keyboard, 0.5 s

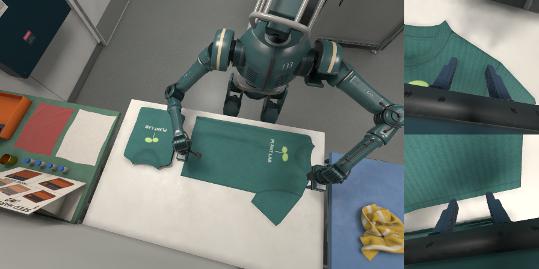R -143 1023 269, 1 100 -1, -24 -1 -97, 50. L 470 1018 126, 0 100 -1, -23 -1 -97, 50. Base. Camera 1886, -6 93 35, 100 6 0

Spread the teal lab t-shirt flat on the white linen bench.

R> a1 f38 w2 L> d1 f40 w2
